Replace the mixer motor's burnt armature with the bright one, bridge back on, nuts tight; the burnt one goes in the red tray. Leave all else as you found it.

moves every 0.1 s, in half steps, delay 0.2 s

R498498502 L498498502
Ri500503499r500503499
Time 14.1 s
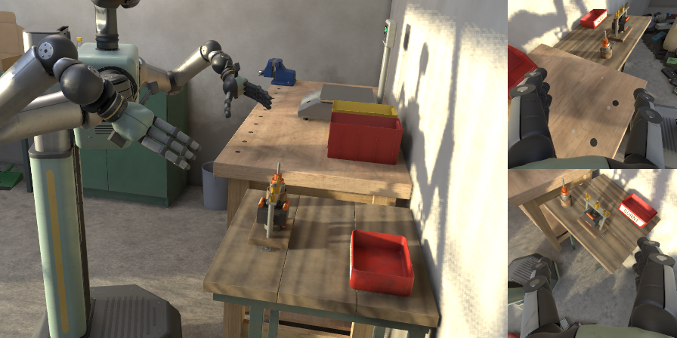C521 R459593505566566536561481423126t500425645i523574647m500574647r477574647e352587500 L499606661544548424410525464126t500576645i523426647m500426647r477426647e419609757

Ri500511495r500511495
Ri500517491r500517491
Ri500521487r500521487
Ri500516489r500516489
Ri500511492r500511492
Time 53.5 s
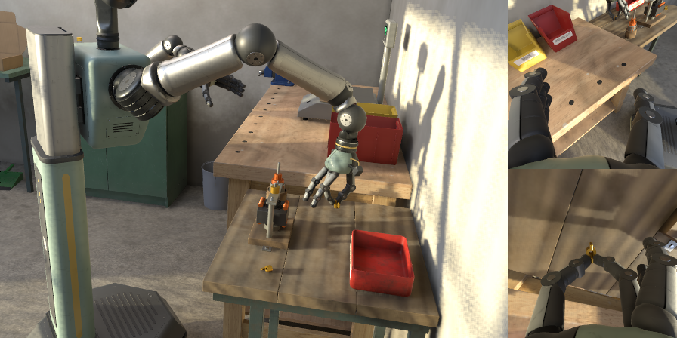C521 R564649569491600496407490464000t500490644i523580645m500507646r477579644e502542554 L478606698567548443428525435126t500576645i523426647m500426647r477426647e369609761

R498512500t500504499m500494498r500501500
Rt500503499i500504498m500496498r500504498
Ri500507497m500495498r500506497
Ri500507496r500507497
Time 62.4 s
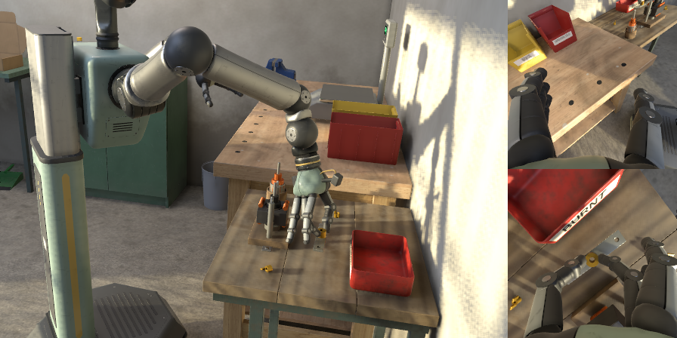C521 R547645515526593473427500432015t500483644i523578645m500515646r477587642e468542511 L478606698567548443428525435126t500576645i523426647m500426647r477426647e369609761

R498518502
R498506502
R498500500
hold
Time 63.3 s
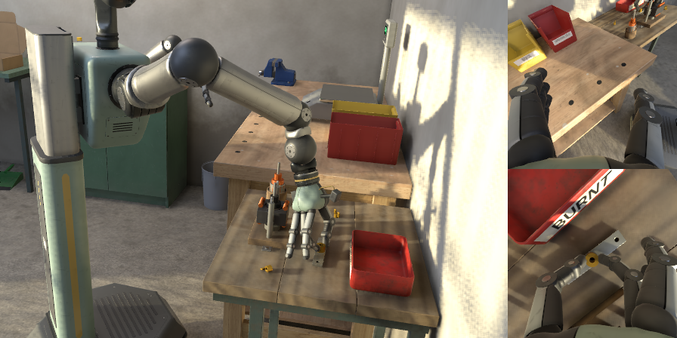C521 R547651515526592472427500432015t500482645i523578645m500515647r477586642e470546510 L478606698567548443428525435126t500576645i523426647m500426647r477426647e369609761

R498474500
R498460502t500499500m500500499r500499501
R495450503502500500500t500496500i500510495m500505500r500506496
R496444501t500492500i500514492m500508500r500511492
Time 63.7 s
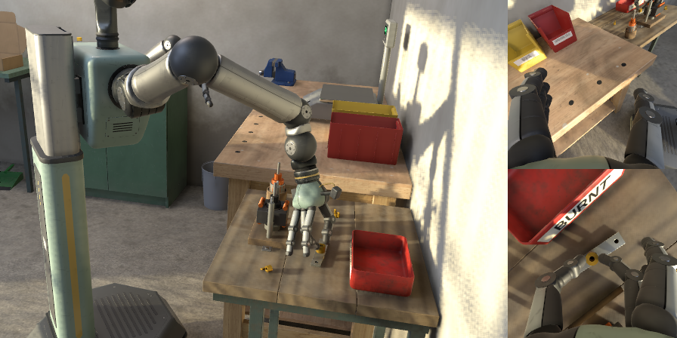C521 R547647515526592472427500432018t500481645i523578645m500516647r477586641e468543511 L478606698567548443428525435126t500576645i523426647m500426647r477426647e369609761

R496452499i500514492m500508500r500511492
R498466502i500512492m500505500r500508494
R498484502i500509493
R498494500i500508494r500504497
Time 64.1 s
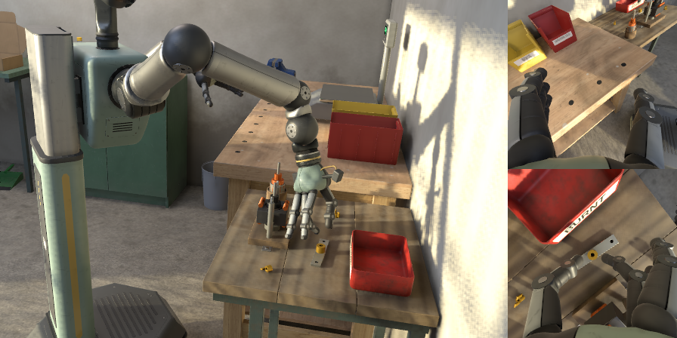C521 R547637515526593472427500432031t500475645i523591637m500524647r477594636e465538512 L478606698567548443428525435126t500576645i523426647m500426647r477426647e369609761

Rr500504497
Rr500504496
R496496501t500498500i500502498m500502500r500504496
R486488507t500495500m500505500
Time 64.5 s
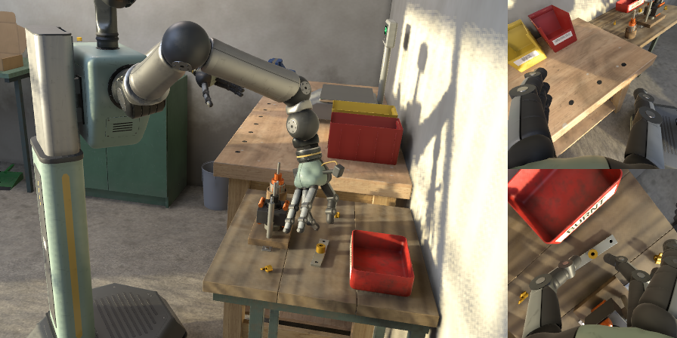C521 R547636515526593472427500432034t500473645i523601630m500525647r477599632e465538512 L478606698567548443428525435126t500576645i523426647m500426647r477426647e369609761

R474478517t500492500m500508500
R457464532t500492500m500508500
R440450543498500502500
R429442549
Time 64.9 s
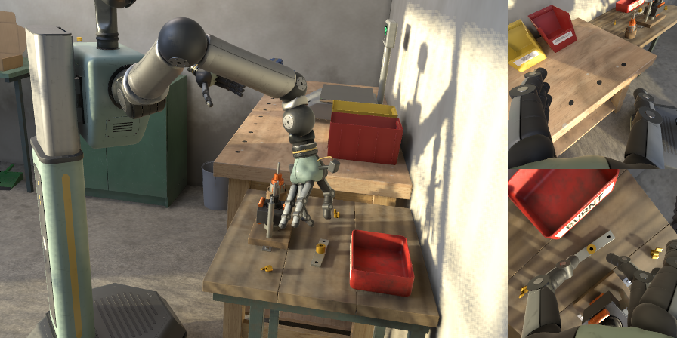C521 R542632519526593472427500432047t500467645i523602629m500532647r477598633e461534512 L478606698567548443428525435126t500576645i523426647m500426647r477426647e369609761

R426440552
R428442551
R433450548500502502500
R445464538
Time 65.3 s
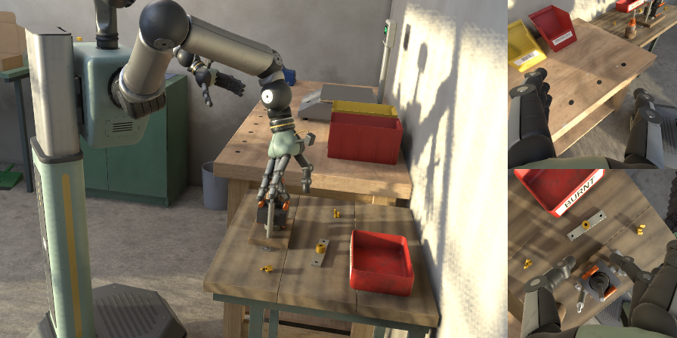C521 R527619530526592471427499432053t500464645i523602629m500534647r477598633e451526514 L478606698567548443428525435126t500576645i523426647m500426647r477426647e369609761

R458478528
R476496516
R491510506500500502500
R498512502
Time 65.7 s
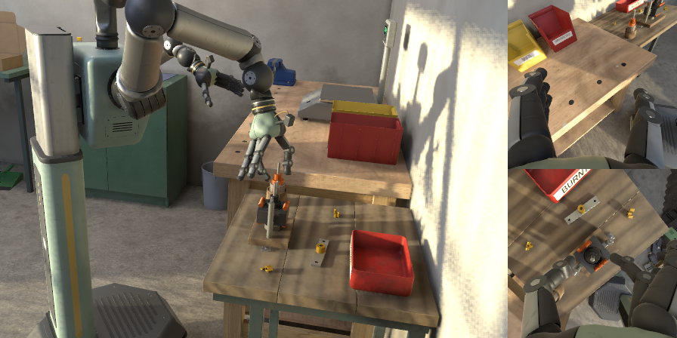C521 R518614537525592470427498432053t500464645i523602629m500534647r477598633e446523515 L478606698567548443428525435126t500576645i523426647m500426647r477426647e370609761

hold
hold
hold
hold
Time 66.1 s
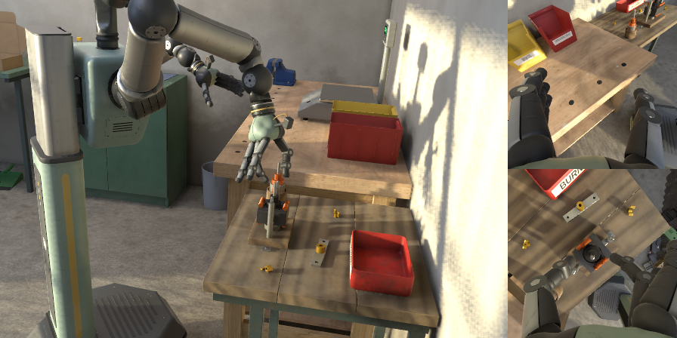C521 R518616537524592470426497432053t500464645i523602629m500534647r477598633e447523515 L478606698567548443428525435126t500576645i523426647m500426647r477426647e370609761

hold
hold
R498508500502500500500t500503500m500496500
R496520499t500505500m500495500
R496532497502500500500m500495500
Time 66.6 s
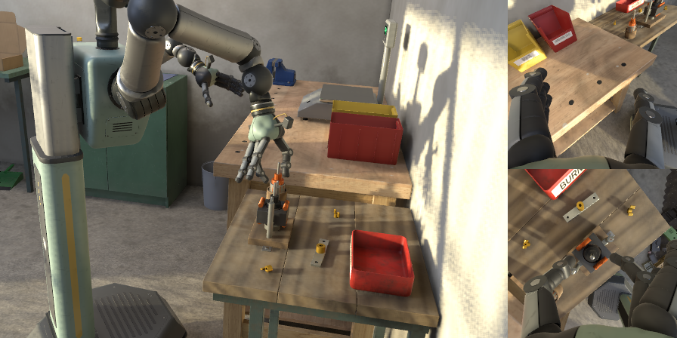C521 R518617537524593471426498432052t500465645i523602629m500534647r477598633e447523515 L478606698567548443428525435126t500576645i523426647m500426647r477426647e370609761

R498538500t500505500m500494500
R498538500t500505500m500494500
R498534500t500505500m500494500
R498528500t500505500m500494500
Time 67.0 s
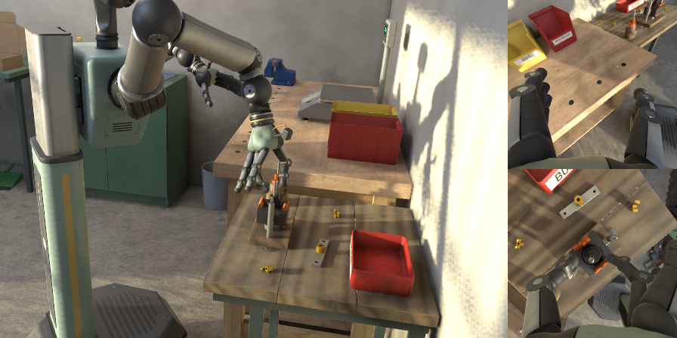C521 R518625537524593471427498432040t500470645i523602629m500527647r477598633e451527513 L478606698567548443428525435126t500576645i523426647m500426647r477426647e370609761

R498520500t500505500m500494500
Rt500505500m500494500
Rt500505500m500494500
Rt500505500m500494500
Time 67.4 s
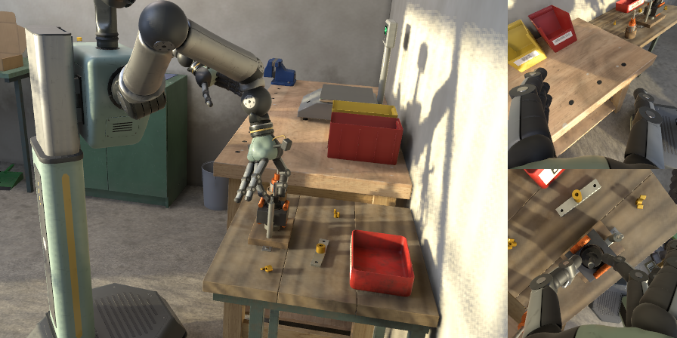C521 R518629537524593471426498432027t500475645i523602629m500520647r477598633e454529512 L478606698567548443428525435126t500576645i523426647m500426647r477426647e370609761

Rt500505500m500494500
Rt500505500m500497499
Rt500501500m500497499
Rt500508497i500499502m500484493r500503498
R498500500t500516493i500497503m500472486r500499500
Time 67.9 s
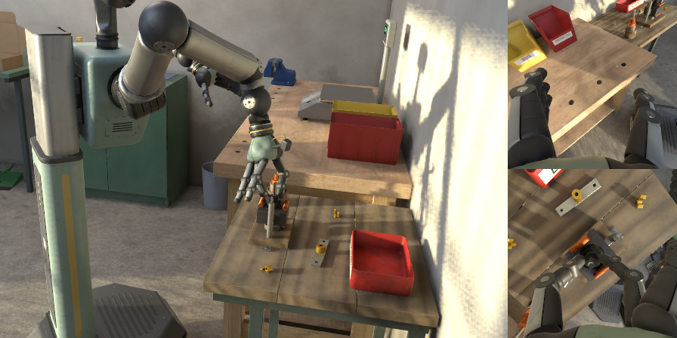C521 R518629537524593471426498432019t500480645i523602629m500516647r477598633e453529512 L478606698567548443428525435126t500576645i523426647m500426647r477426647e370609761

Rt500522489i500494505m500465480r500496503
Ri500494505m500467481r500494505
Ri500494505m500466481r500493505
Ri500494505r500493505
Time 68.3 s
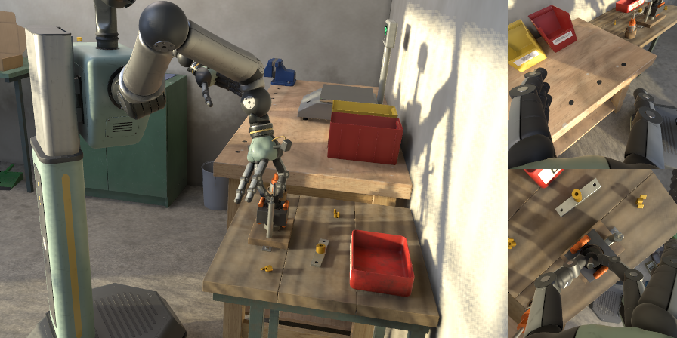C521 R518630537524593471426498432015t500481644i523599632m500514646r477596634e454529512 L478606698567548443428525435126t500576645i523426647m500426647r477426647e370609761

R496494501t500521491i500493505r500494504
R496482499i500493504r500493504
R498464500i500493504
R498440502i500493504r500495503
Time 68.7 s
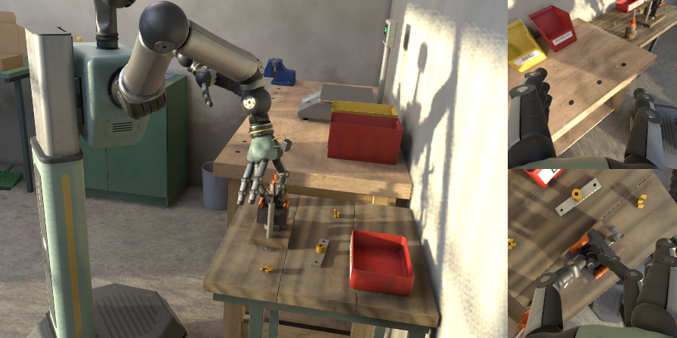C521 R518629537523593471426498432015t500482644i523591638m500514646r477589640e453528513 L478606698567548443428525435126t500576645i523426647m500426647r477426647e370609761

R500422500500502500500i500493504r500495502
R515420487500506500500
R535432470500512500500i500495502m500467481r500497501e497474524
R561452451500516500500r500497501e521482525
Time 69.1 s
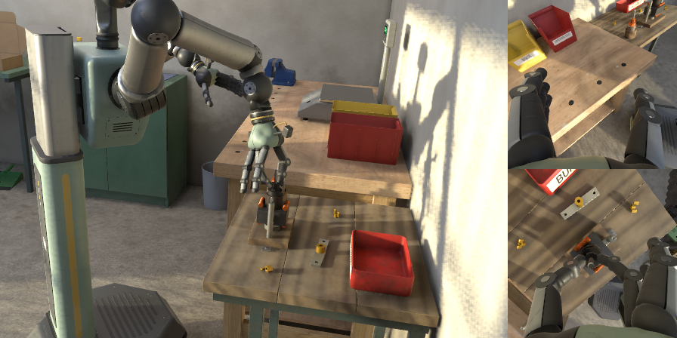C521 R518617537523593471426498433015t500481644i523583643m500514646r477582644e447523515 L478606698567548443428525435126t500576645i523426647m500426647r477426647e370609761

R578470438500516500500i500497501e542496523
R585482432498514500500e555504521
R585488432498514498500e560508525
R585490434498514498500e564510527
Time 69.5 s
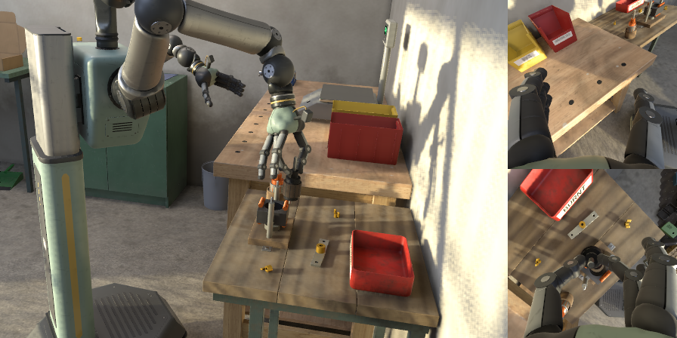C521 R533608525519593469419497442015t500481644i523578645m500514646r477578644e455522520 L478606698567548443428525435126t500576645i523426647m500426647r477426647e370609761

R585492432498514498500e571516531
R585498432498512498500e578522536
R585500434498512498500e583528543
R585502436498514498500e590536551
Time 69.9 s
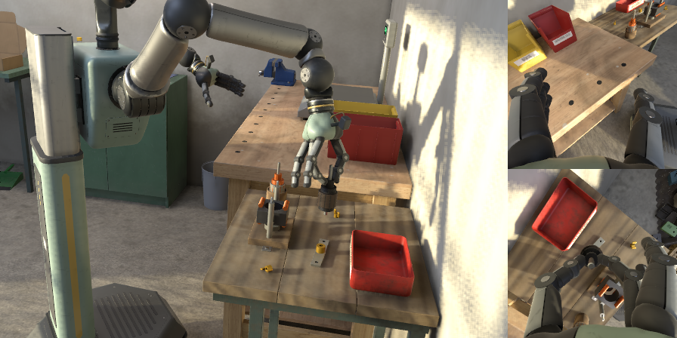C521 R552607510516593467413497451015t500481644i523578645m500514646r477578645e470525526 L478606698567548443428525435126t500576645i523426647m500426647r477426647e370609761

R582506437498514498500
R575510444498512498500
R565512450498512498500
R556516456498510498500e578578559
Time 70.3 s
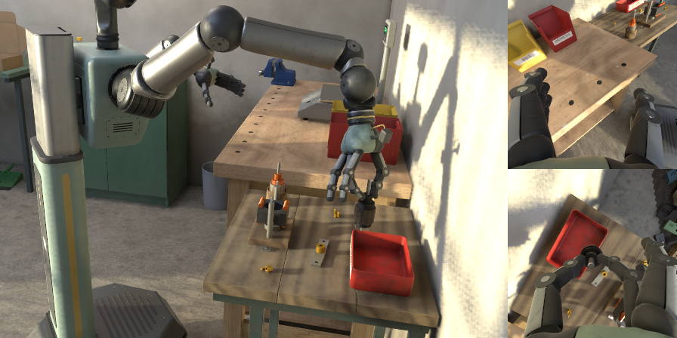C521 R570610495512593466408497460015t500481644i523578645m500514646r477578645e490535537 L478606698567548444428525435126t500576645i523426647m500426647r477426647e369609761

R546522464498510498500e564588546
R533524476498510498500e547584528
R515520489e522546511
R501510496500502498500e504512501
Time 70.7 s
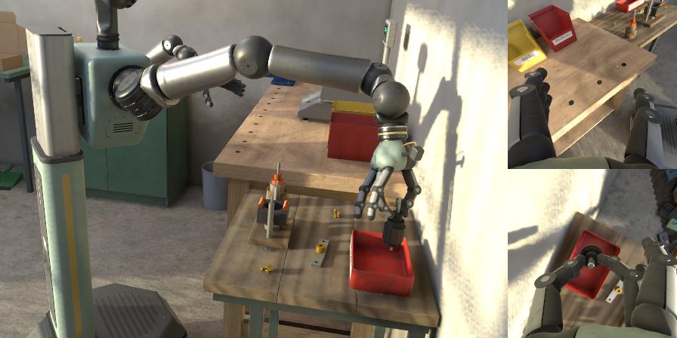C521 R582615485509593464405497468015t500481644i523578645m500514646r477578645e504553547 L478606698567548443428525435126t500576645i523426647m500426647r477426647e369609761

R494500501
hold
hold
hold
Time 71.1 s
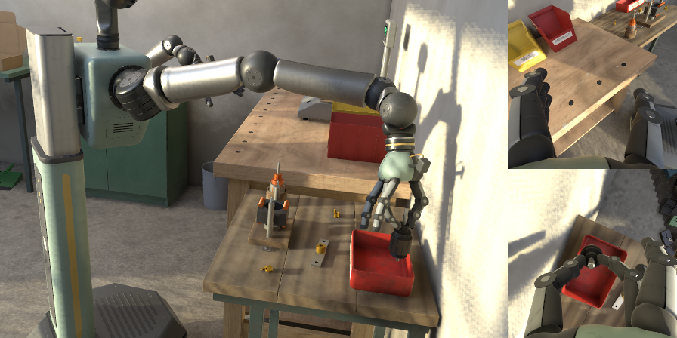C521 R583618484509593464405498470015t500481644i523578645m500514646r477578645e504554546 L478606698567548443428525435126t500576645i523426647m500426647r477426647e369609761

hold
hold
hold
hold
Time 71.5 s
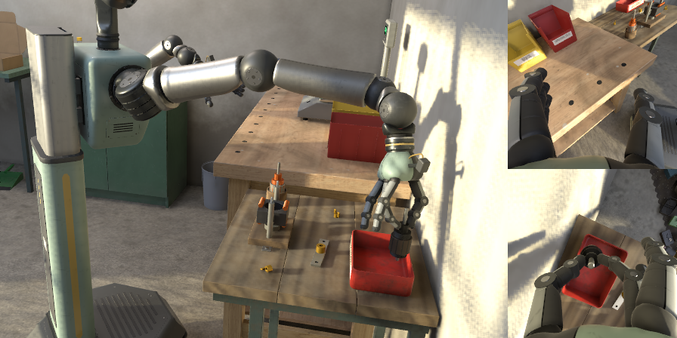C521 R583619484509593464405498470015t500481644i523578645m500514646r477578645e504554546 L478606698567548443428525435126t500576645i523426647m500426647r477426647e369609761

R493492503
hold
hold
R495494503
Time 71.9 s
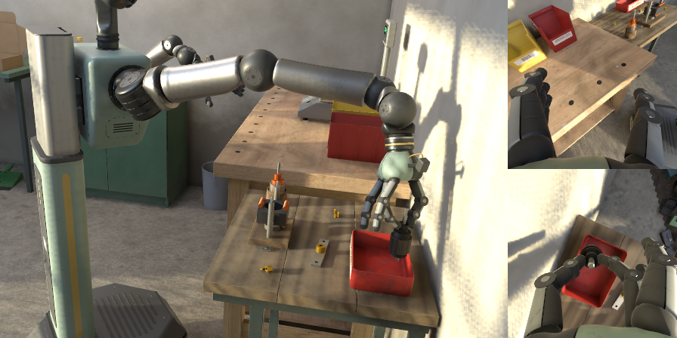C521 R583618484509593464405498470015t500481644i523578645m500514646r477578645e504554546 L478606698567548443428525435126t500576645i523426647m500426647r477426647e369609761

hold
hold
hold
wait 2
R493504505494502499500
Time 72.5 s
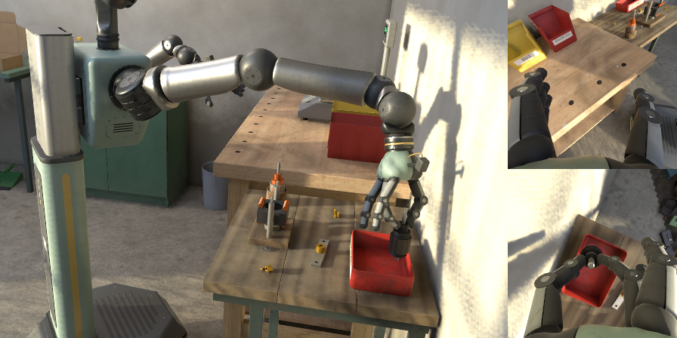C521 R583618484509593464405498470015t500481644i523578645m500514646r477578645e504554546 L478606698567548443428525435126t500576645i523426647m500426647r477426647e369609761

R493514507491502496500
R494524511489502496500
R494534511489502496500
R492540509489500496500
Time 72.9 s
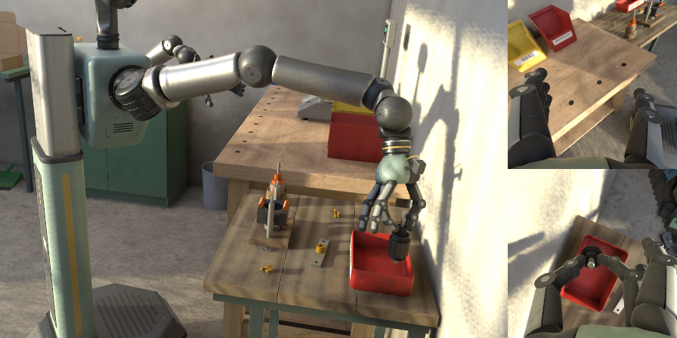C521 R582622485510591459404498471015t500481644i523578645m500514646r477578645e502551545 L478606698567548443428525435126t500576645i523426647m500426647r477426647e369609761

R492540509489500496500
R494530507
R496522507496502499500
R492510517
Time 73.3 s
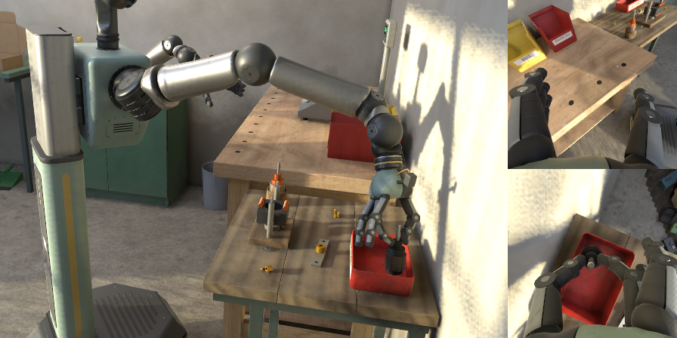C521 R582632487512587452404498471015t500481644i523578645m500514646r477578645e501551544 L478606698567548443428525435126t500576645i523426647m500426647r477426647e369609761

R488504528
R484502538
R481508541
R481516543
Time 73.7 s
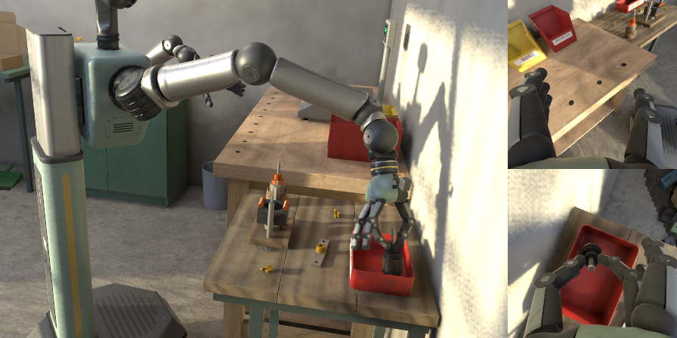C521 R581634492512586451404497472015t500481644i523578645m500514646r477578645e501549544 L478606698567548443428525435126t500576645i523426647m500426647r477426647e369609761

R483524542
R484528540
R485528532
R489522524
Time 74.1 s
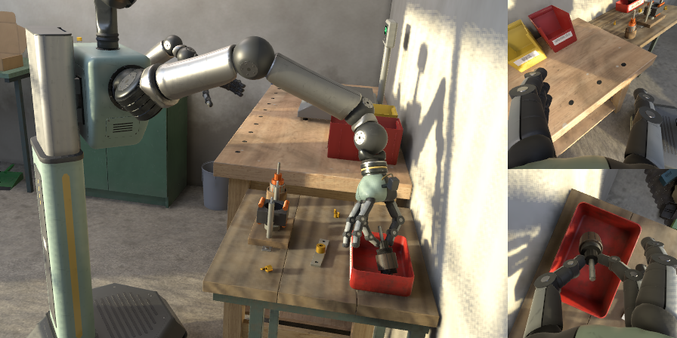C521 R578640501512586451404497472015t500481644i523578645m500514646r477578645e500547544 L478606698567548443428525435126t500576645i523426647m500426647r477426647e370609761

R490518518
R494510509
hold
hold
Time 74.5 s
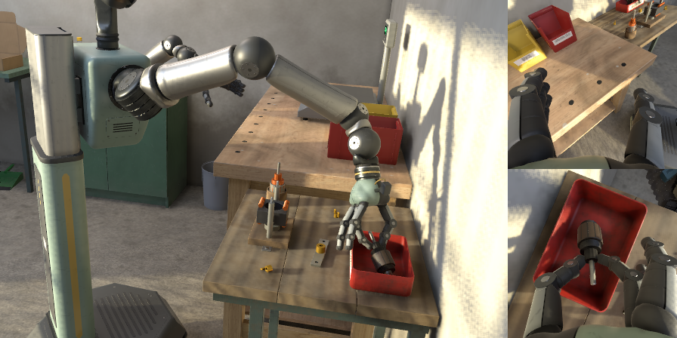C521 R576644505512586451404497472015t500481644i523578645m500514646r477578645e500547545 L478606698567548443428525435126t500576645i523426647m500426647r477426647e370609761

R496496499498500498500t500517493m500475488
Rt500506498m500491497
R498494500t500499500m500500501
R498488500502498500500m500500499
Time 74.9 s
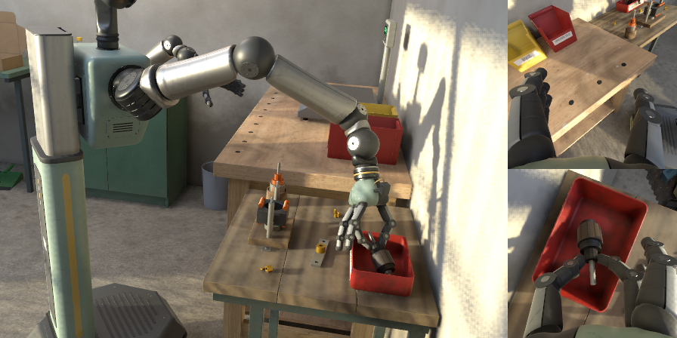C521 R576644505512586450404498472016t500481644i523578645m500515647r477578645e500547544 L478606698567548443428525435126t500576645i523426647m500426647r477426647e370609761

R498472500t500499500m500500499
R498458500t500499500m500500499e496488499
R498448502t500495500i500511494m500507500r500511495
R496446501t500494500i500514492m500508500r500517491
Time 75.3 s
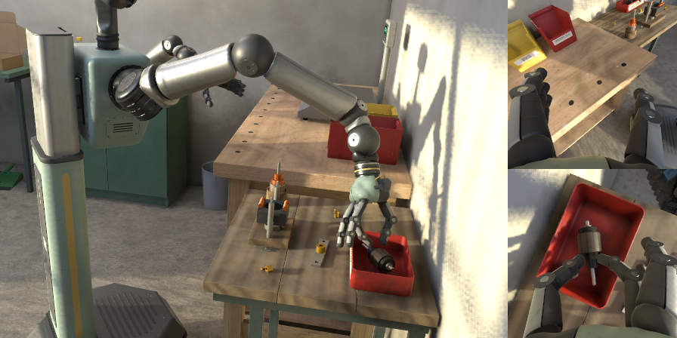C521 R576639505513586451404498471018t500480644i523578645m500515646r477578645e499545544 L478606698567548443428525435126t500576645i523426647m500426647r477426647e370609761

R496452501t500496500i500514492r500516490
R498464502t500499500i500512492r500511492
R498480500i500509493r500508493
Ri500508494r500507494
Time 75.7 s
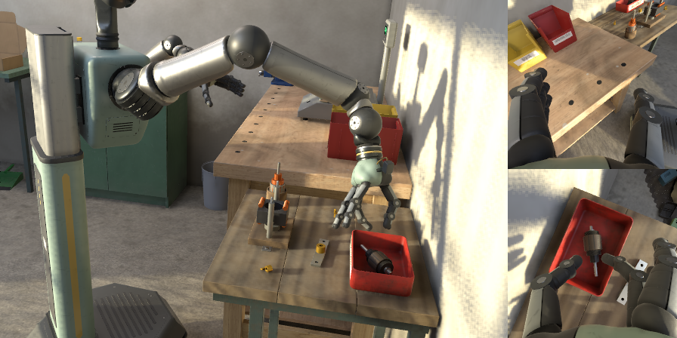C521 R576629505513586451404498471030t500475645i523593636m500523646r477595635e497540544 L478606698567548443428525435126t500576645i523426647m500426647r477426647e369609761

hold
R498498500500502500500i500504497
hold
hold
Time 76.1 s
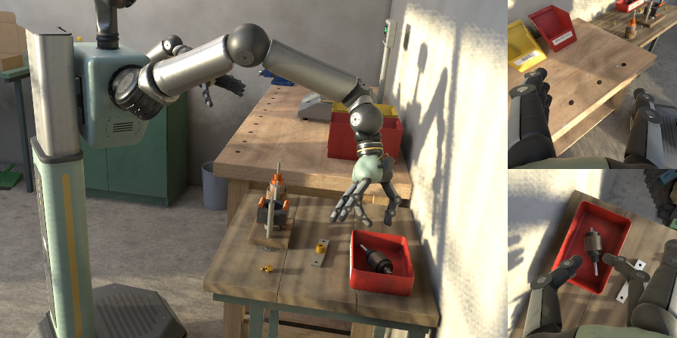C521 R576629505512586451404498472030t500475645i523602630m500523646r477602630e497540544 L478606698567548443428525435126t500576645i523426647m500426647r477426647e369609761

R496498501
hold
R493490505500496500500t500496500m500504500
R488480510502490500500t500492500m500508500
R476468528502484500500t500489500m500510500
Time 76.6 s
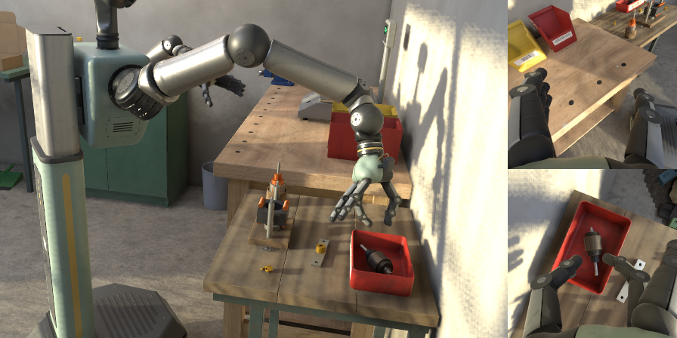C521 R576628506512587451404497471032t500475645i523602629m500524646r477602629e496539544 L478606698567548443428525435126t500576645i523426647m500426647r477426647e369609761

R459464551504480501500m500508500
R446466566504476503500
R439470577504476503500
R438476583504476503500
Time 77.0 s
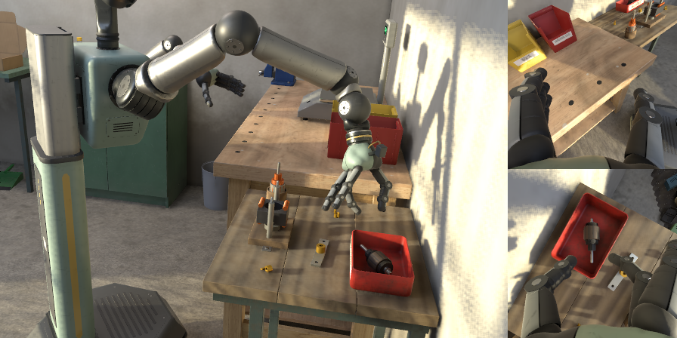C521 R569622516519588456410498457051t500465645i523602629m500533646r477602629e486530539 L478606698567548443428525435126t500576645i523426647m500426647r477426647e369609761

R436482583504478503500
R436484583504478503500
R436486585504478503500
R436488585504478503500
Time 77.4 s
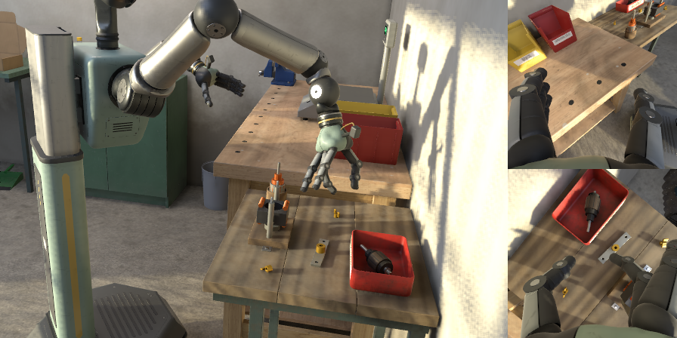C521 R556618534525589462419498442052t500464645i523602629m500534646r477602629e476522535 L478606698567548443428525435126t500576645i523426647m500426647r477426647e369609761

R436492585503480505500e484496489
R436494585503478505500e493508484
R438494585503478505500e495500495
R438496583503478505500
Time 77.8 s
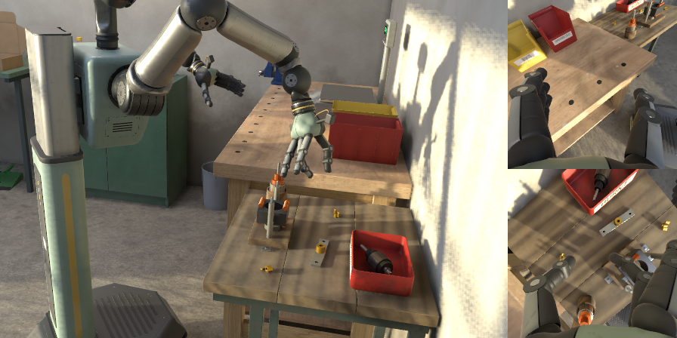C521 R543616553529590468430497429052t500464645i523602629m500534646r477602629e471520533 L478606698567548443428525435126t500576645i523426647m500426647r477426647e370609761

R436498585503478505500
R439500581503478505500
R441504580503476505500
R450510567503476505500e515506507
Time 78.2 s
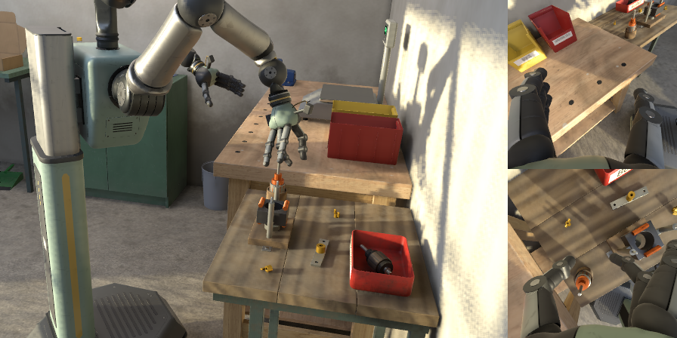C521 R530615572532591474443497418052t500464645i523602629m500534646r477602629e469517536 L478606698567548443428525435126t500576645i523426647m500426647r477426647e370609761

R461516549503478505500e524520495
R476518530503482505500e519516496
R490518510
R498512502502498500500
